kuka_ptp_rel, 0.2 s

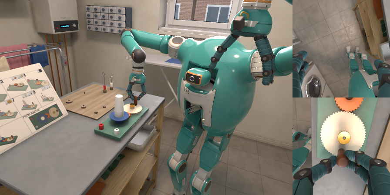R joints 73 87 -69 140 86 -80 126, 299 -269 88, 2 -3 -100, 58 -82 4, 12, tips 0 -15 144, 12 15 146, -12 15 146. L joints 116 79 -66 96 119 -115 141, 395 279 405, 0 0 -100, 0 -100 0, 126, tips 0 75 145, 12 -74 147, -12 -74 147. Torso joints 480. Base. Camera 899 482 540, -61 -67 -42, -76 65 5

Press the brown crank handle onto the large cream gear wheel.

R: PTP_REL {A1 -0.21, A2 -0.16, A3 -0.14, A4 -0.12, A5 -0.30, A6 0.11, A7 0.00}
R: GRIP(0.0)
R: SET_thumb({thumb_x 0.0, thumb_y -24.0, thumb_z 12.0})
R: SET_index({index_x 0.0, index_y 20.2, index_z 8.1})
R: SET_middle({middle_x 0.0, middle_y 20.2, middle_z 8.2})
